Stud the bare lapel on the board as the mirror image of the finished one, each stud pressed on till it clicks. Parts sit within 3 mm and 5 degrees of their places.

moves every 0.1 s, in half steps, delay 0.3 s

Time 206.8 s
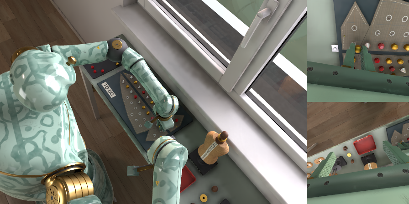C560 R519691292499600500457500590110e509656224 L529755360499600500456500590015e479682409

L501500503
hold
hold
L498508499
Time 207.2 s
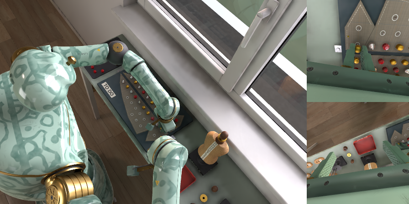C560 R519691292499600500457500590110e509656224 L530756359500600500456500590015e479682409

L498518499
L498520499
L500518500
L500518500
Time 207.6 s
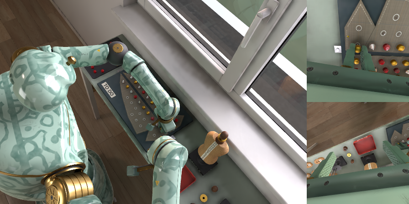C560 R519691292499600500457499590110e509656224 L530757359500600500456500590015e479683409

L499518502
L497524501
L497532501
hold
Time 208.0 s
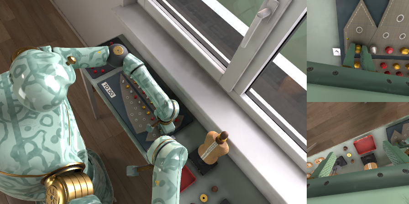C560 R519691292499600500457500590110e509656224 L530760359500600500456500590015e479686408

L499526502
L499512502
L499496502
L500492500
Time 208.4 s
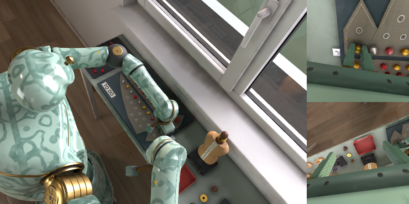C560 R519691292499600500457500590110e509656224 L530760359501600500456501590015e479686408

hold
hold
hold
L500492500501502498510
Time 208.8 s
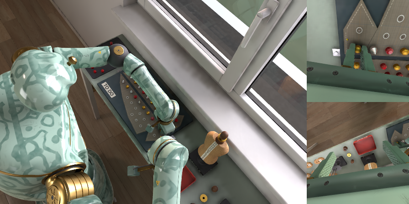C560 R519691292499600500457499590110e509656224 L530760359500600500456500590014e479686408

L500492500501502498507
L497496501
L497492501
L497484501
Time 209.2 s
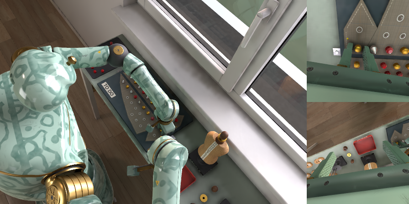C560 R519691292499600500457499590110e509656224 L530759359500600500456500590021e479685408

L493474505
L484468514
L466470534500498500500
L445478553
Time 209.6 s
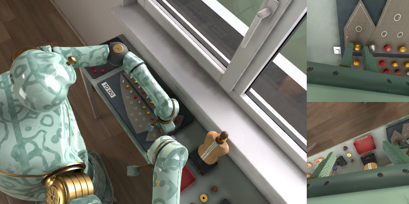C560 R519691292499600500457499590110e509656224 L529756360500600500457500590021e479683410

L432488566499498502500
L424496573499498502500
L422500576
L422502576502498501500
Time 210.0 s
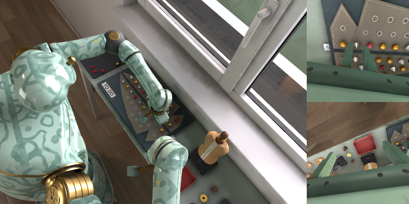C560 R519691292499600500457499590110e509656224 L521752368501600500456500590021e475678419

L420500576502496501500
L420500576
L420500576499498502500
L419502577
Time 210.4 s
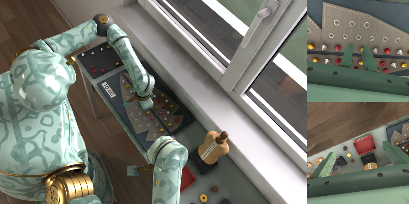C560 R519691292499600500457499590110e509656224 L502751387501600500454500589021e460675442

L419502577501498503500
L420500575501496503500
L420500575
L422500576
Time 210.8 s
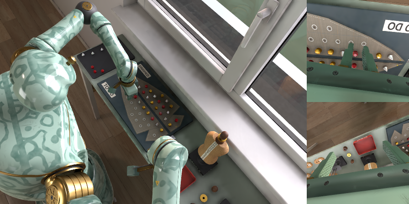C560 R519691292499600500457499590110e509656224 L485751403501600500453501588021e440674456

L419502577501498503500
L419502577
L420504575502498501500
L420510575502496501500
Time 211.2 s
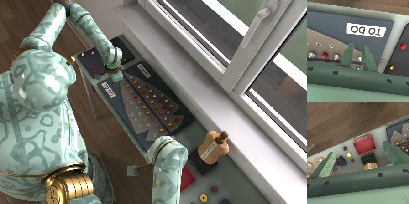C560 R519691292499600500457499590110e509656224 L469751420500600499451501587021e414675464

L421516574
L428518568501498503500
L444514552
L465510533
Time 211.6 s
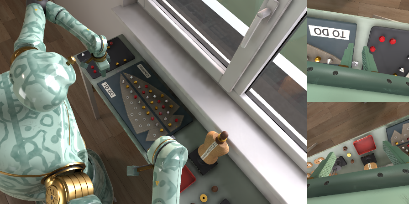C560 R519691292499600500457499590110e509656224 L452753436501600500449501586021e387679463

L483506516
hold
hold
hold
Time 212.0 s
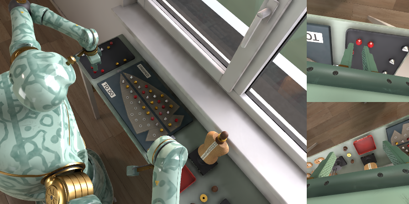C560 R519691292499600500457499590110e509656224 L444755444500600500449500586021e376680460

L498516499
L498532499
L500536500
L500530500
L497518501
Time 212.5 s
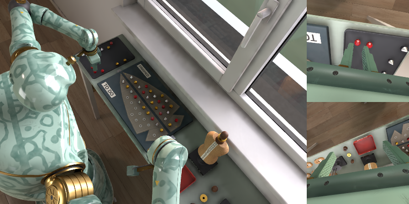C560 R519691292499600500457500590110e509656224 L444757444500600500449500586021e376680460

L498508499
hold
L500500500
L500500500500500500478
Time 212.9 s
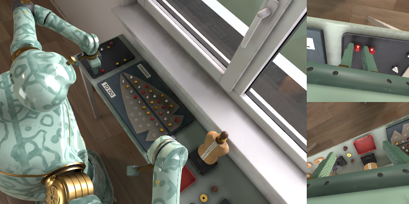C560 R519691292499600500457500590110e509656224 L444764444500600500449500586021e378681461

hold
hold
hold
hold
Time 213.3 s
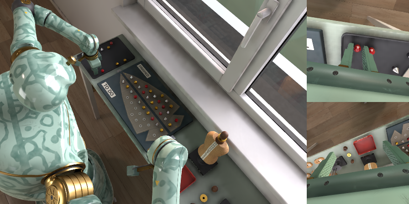C560 R519691292499600500457500590110e509656224 L444764444500600500449500586014e379681461

hold
L498486499
L501472498
L505458494
L513452489
L533456472
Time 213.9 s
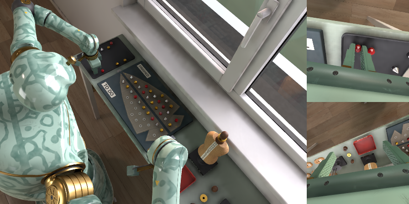C560 R519691292499600500457500590110e509656224 L444762444500600500449500586014e377681460

L552468457e570486521
L565482444e594480524
L570494440e608482518
L572500436e614484510
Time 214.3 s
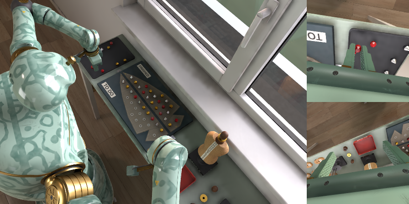C560 R519691292499600500457500590110e509656224 L449753440500600500449500586014e385679463

L572500436499500497500
L572498436
L572498436
L572504436
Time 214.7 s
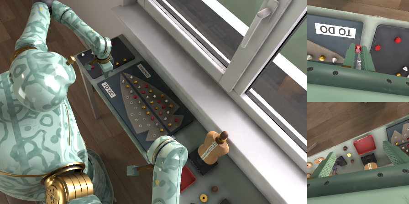C560 R519691292499600500457500590110e509655224 L462752428499600500449499586014e403676465

L568510439
L562512447
L550514456
L530516473
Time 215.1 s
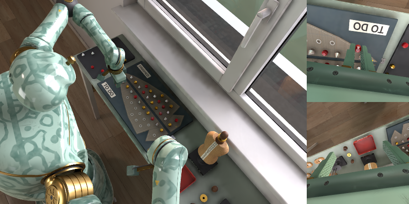C560 R519691292499600500457500590110e509655224 L479752412499600500449499586014e433674460

L513512489
hold
hold
hold
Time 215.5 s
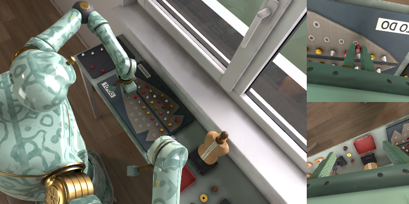C560 R519691292499600500457500590110e509655224 L488755404499600500449500586014e442676455

L499510497
L499518497
L498520499
L498516499
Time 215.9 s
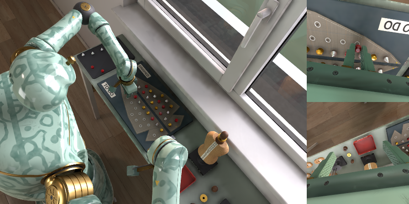C560 R519691292499600500457500590110e509656224 L488756404500600500449500586014e443677455

L498516499
L500518500
L499524502
L499532502
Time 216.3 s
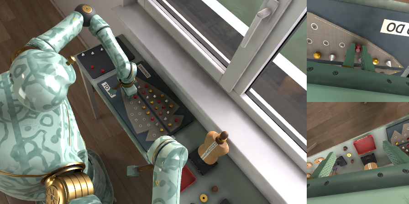C560 R519691292499600500457500590110e509655224 L488760404500600500449500586014e443679455

L497530501
L497526501
L497512501
L497496501
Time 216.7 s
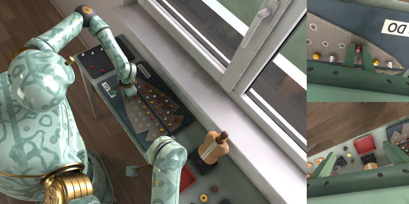C560 R519691292499600500457499590110e509655224 L488761404501600500449500586014e443680455

L498492499
hold
hold
hold
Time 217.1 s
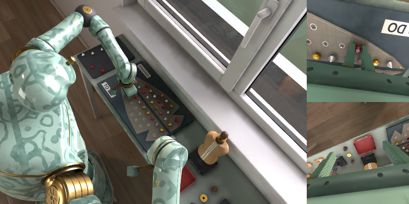C560 R520691292499600500457499590110e509656224 L488760404500600499449500586014e443679455

L498492499500500500511
hold
hold
hold
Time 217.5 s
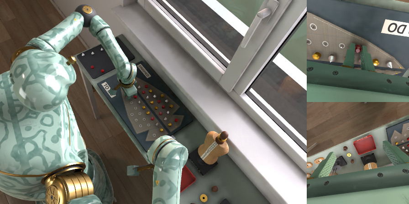C560 R520691292499600500457500590110e509656224 L488760404500600500449500586014e443679455

L499500502
L500492500
L499482502
L496474507
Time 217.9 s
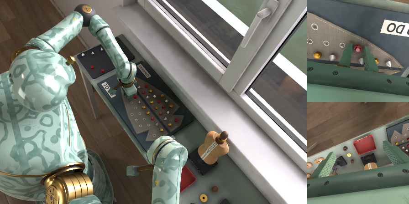C560 R519691292499600500457500590110e509656224 L488760404500600500449500586025e443679455

L492468520
L482470547501498498500
L471478573
L463490591503498499500
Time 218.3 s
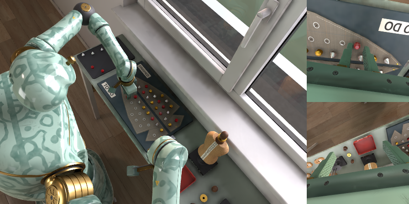C560 R519691292499600500457499590110e509656224 L488755405500600500449500586025e440676456

L459498600503496499500
L460500603501496498500
L460498603501496498500
L459500605504496497500
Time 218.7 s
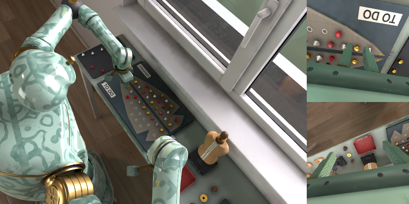C560 R519691292499600500457499590110e509656224 L482751422502600501447500585025e422675463

L459500605
L460500603503498499500
L460500603503496499500
L460504603503496499500
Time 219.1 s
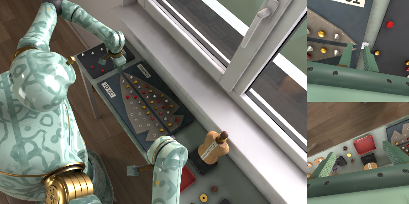C560 R519691292499600500457499590110e509656224 L473751445504600502445501584025e402677465

L460508603504496497500
L462512600
L465514592501498498500
L476512568501498498500
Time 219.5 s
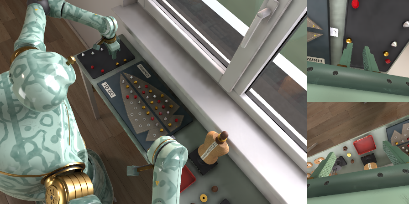C560 R519691292499600500457499590110e509656224 L465752468505600503443500582025e391678464

L484510544503498499500
L494504520
hold
L500500500
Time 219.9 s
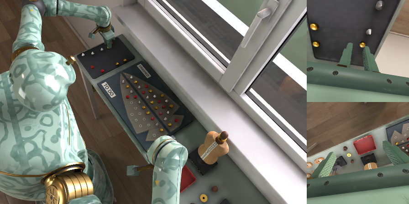C560 R519691292499600500457499590110e509656224 L459755485507600504442501581025e388679463

hold
L500502500
L501516498
L503530499e514498503
L502534501
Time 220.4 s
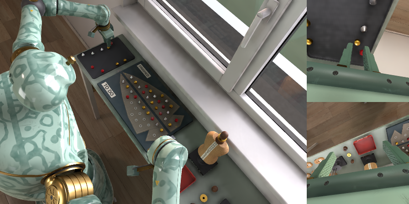C560 R519691292499600500457500590110e509656224 L458756487507600505441500581025e388679463

L502528501
L500520500
L500508500
hold
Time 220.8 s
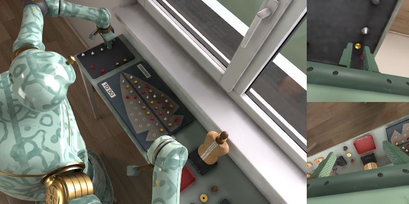C560 R519691292499600500457500590110e509655224 L459762487507600505441500581025e391680464

L500500500
L500500500500500500475
hold
hold
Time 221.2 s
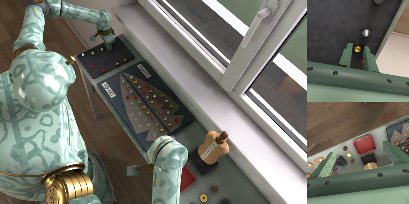C560 R519691292499600500457500590110e509655224 L459764487507600505441500581025e391680464

hold
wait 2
L498486499
L497472496
L498460490
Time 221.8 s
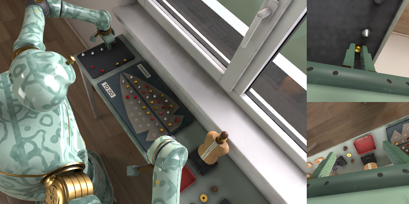C560 R519691292499600500457500590110e509655224 L459764487507600505441500581015e392680464

L504452479
L514456456500500500500
L526466432
L535482417
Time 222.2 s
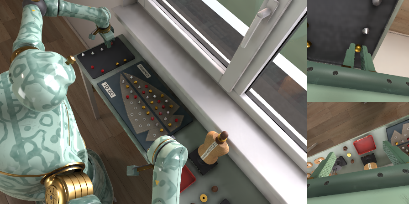C560 R519691292499600500457500590110e509655224 L459756485507600505441500581015e388679463

L537494409
L537500407
L537500407e546490506
L537500407499500497500
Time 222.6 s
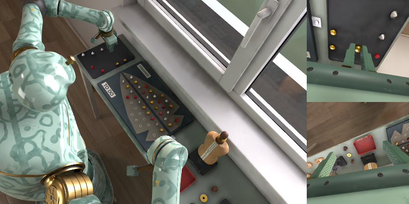C560 R519691292499600500457500590110e509655224 L465751470507600505441499581015e390678464

L539498408
L538498405
L537498407
L537500407
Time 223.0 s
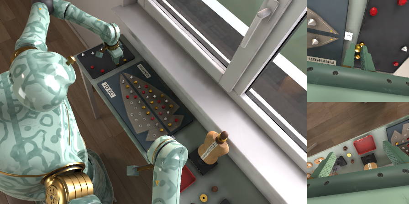C560 R519691292499600500457500590110e509655224 L473751450507600505441500581015e399677465

L538500405e589488485
L540498406
L539498408
L537502407
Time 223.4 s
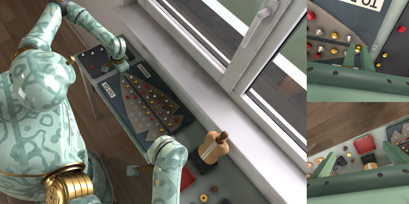C560 R519691292499600500457500590110e509655224 L482752427507600505441500581015e421675463

L537508409501500498500
L533512420
L525516434
L514514460
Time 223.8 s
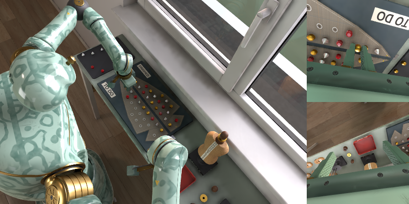C560 R519691292499600500457500590110e509655224 L490752406506600506441499581015e441674455

L507510483
hold
hold
hold
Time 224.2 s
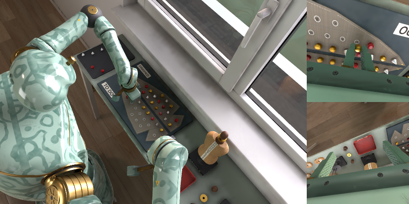C560 R519691292499600500457500590110e509655224 L494755397507600506441499581015e451676450

L498510499
L499520497
L498520499
L500516500
